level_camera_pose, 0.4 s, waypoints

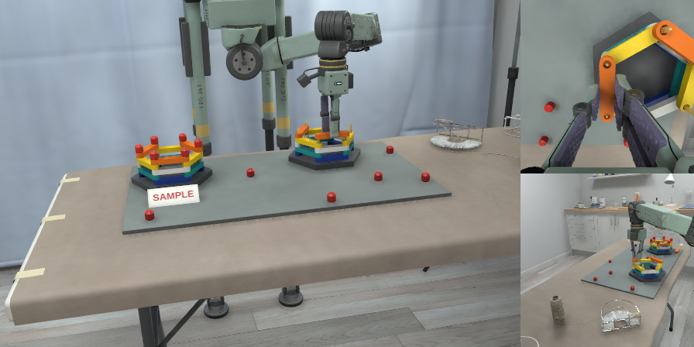R 161 364 1244, 0 100 0, -18 0 98, 17. Base. Camera 470, -2 36 93, 100 4 0
R540591561500600500482500598017 B500500500

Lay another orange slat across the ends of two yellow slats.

R540594561500600500482500598033
